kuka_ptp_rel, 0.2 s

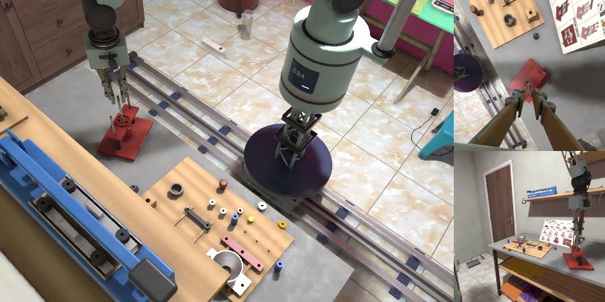R joints 28 47 99 0 35 -84, 738 -385 233, -1 0 -100, 82 -57 0, 22. Torso joints 273. Camera 1284 482 1262, -49 -34 -80, -65 76 7

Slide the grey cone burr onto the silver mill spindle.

PTP_REL {A1 -0.23, A2 -1.39, A3 -0.34, A4 0.00, A5 1.74, A6 0.23}
